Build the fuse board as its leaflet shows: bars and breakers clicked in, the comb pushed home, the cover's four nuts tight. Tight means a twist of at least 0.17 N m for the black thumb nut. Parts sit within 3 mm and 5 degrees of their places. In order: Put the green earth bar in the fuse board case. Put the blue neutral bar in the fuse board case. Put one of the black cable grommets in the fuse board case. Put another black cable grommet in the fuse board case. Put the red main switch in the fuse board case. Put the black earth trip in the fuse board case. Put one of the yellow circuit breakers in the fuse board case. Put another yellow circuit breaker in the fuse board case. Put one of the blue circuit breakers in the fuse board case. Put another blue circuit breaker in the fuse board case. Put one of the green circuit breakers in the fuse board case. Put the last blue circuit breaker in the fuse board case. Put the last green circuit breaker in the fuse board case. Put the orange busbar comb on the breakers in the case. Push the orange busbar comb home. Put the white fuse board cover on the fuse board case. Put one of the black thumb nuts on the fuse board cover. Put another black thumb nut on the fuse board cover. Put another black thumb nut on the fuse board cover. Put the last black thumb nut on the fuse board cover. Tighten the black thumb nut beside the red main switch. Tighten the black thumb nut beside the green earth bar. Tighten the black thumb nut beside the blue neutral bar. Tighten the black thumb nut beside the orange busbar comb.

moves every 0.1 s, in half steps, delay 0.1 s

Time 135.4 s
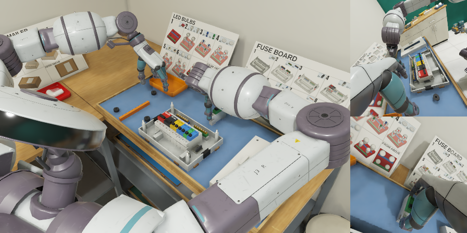C541 R539689478501600501577499564050t522509653i521605655m509554585e582618365 L475666492500600500414500551060t522498653i521388655m509446592e354611463

R500458500m500500496
R500444500e499470494 Le500502500
R500434500m500501497e496464493
R500430500e496466493
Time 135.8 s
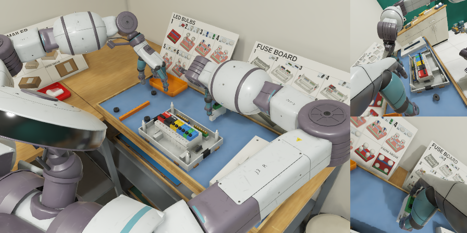C541 R539680478501600501577499564050t522509653i521605655m509554581e582613364 L475666492500600500414500551060t522498653i521388655m509446592e354612463

R500428500e496468493
R499428498e495466494
R492442484e500472487
R482452469e505476479
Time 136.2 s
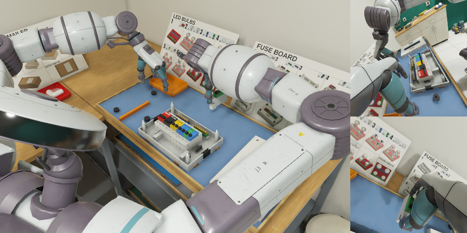C541 R539665477501600501577499564050t522509653i521605655m509555580e581606362 L475666492500600500414500551060t522498653i521388655m509446592e354611463

R466468443500498500500e511480469
R454482420500496500500e516480460
R446494404e519490459
R445498398498496501500e515492463
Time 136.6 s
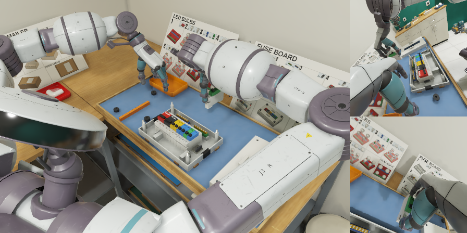C541 R533659467501600502576498565050t522509653i521605655m509555580e583603357 L475666493500600499414500551060t522498653i521388655m509446592e354611463

R443502399497496499500e514490466
R445504402497496499500e510488470
R454516418e508496480
R466530439496498502500e508508489
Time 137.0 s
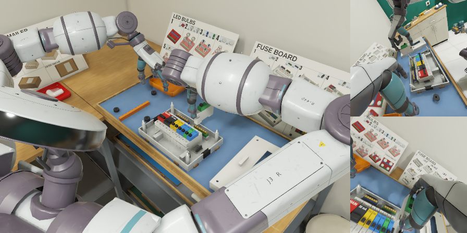C541 R520660443502600502574497567050t522509653i521605655m509555579e587601348 L475666492500600500414500551060t522498653i521388655m509446592e354612463

R479548464e507520501
R492564484e505528509
R498570496e505532511
R500562500e504532512
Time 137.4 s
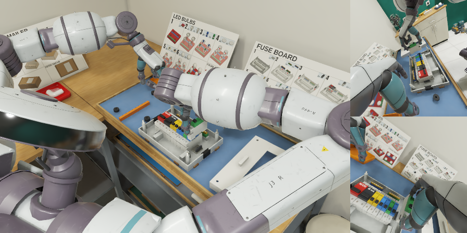C541 R516671436501600501573498568050t522509653i521605655m509555579e588606349 L475666492500600500414500551060t522498653i521388655m509446592e354611463

R497546499e503524510
R499530498e501516506
R499514498e501506502
R500504500
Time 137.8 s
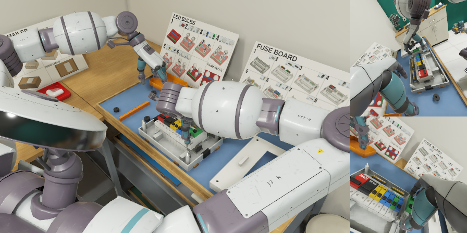C541 R516680436501600501574499568050t522509653i521605655m509555579e589610350 L475665492500600500414500551060t522498653i521388655m509446592e354611463

hold
hold
R496500505499498498500
R492502511498498496500
R493506508 L500500500
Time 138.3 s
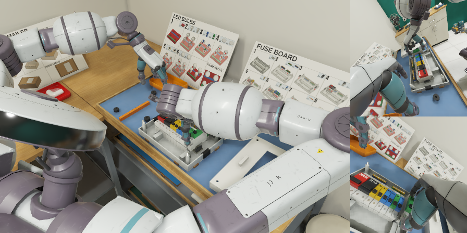C541 R516680436501600501573499568050t522509653i521605655m509555579e588610351 L475666492500600500414500551060t522498653i521388655m509446592e354611463

R497512504
R502520499
R502528499
R500532500
